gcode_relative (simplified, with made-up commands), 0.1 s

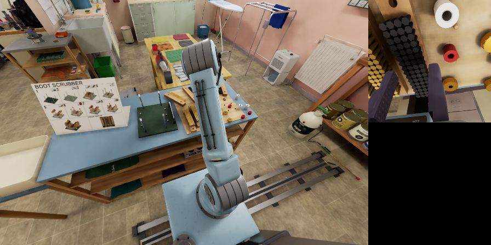R 531 -184 77, 0 0 -100, 0 -100 0, 42. Base. Head -19 52. Camera 11 160 665, 59 -20 -78, -32 -95 0

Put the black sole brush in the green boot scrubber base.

G91 G1 X-1.5 Y1.3 Z-9.3
